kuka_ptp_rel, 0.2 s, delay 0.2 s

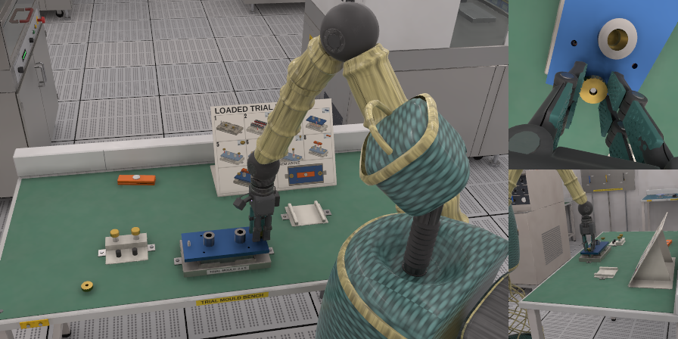R joints 150 -5 1 127 11 -23 -64, 586 -190 84, 1 1 -100, 85 -53 0, 27. Torso joints 615. Base. Camera -223 731 1122, 56 -61 -56, -73 -69 3

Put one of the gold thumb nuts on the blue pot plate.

PTP_REL {A1 -0.10, A2 -3.60, A3 -2.00, A4 0.08, A5 8.06, A6 -1.44, A7 14.60}
GRIP(1.2)
